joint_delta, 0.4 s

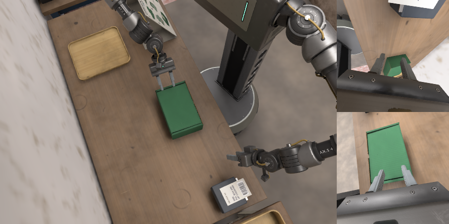R joints 70 35 -116 120 -16 -34 77, 404 -56 140, 25 59 -77, 92 -39 0, 47. L joints 69 75 -112 106 -22 10 -2, 416 384 134, 25 -56 -79, 83 -30 47, 44. Torso joints 866. Base. Camera 726 422 1325, -19 -30 -94, -74 66 -6

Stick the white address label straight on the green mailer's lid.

R500498501498500500501500 L402599490406697665379500 B500500500
